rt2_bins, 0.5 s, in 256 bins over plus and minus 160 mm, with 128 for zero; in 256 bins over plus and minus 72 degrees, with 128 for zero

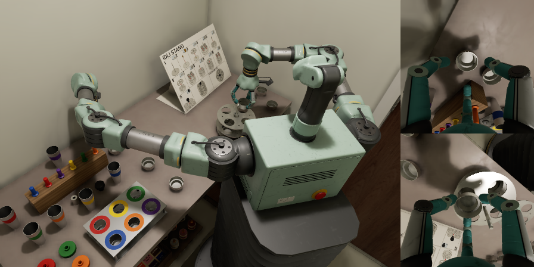R 495 -37 139, 0 -1 -100, -65 76 -1, 48, tips 0 -31 146, 29 17 146, -28 17 146. L 491 602 76, -1 0 -100, 28 -96 0, 74, tips 0 45 147, 39 -22 147, -39 -22 147. Base. Camera -440 409 969, 67 -18 -72, -22 -98 4

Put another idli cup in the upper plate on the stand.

0 128 129 109 128 129 128 195 128 128 128 128 128 128 128 128 128 128 128 128 128 128 128 121 128 128 128 128 128 128 128 128 128 128 128 128
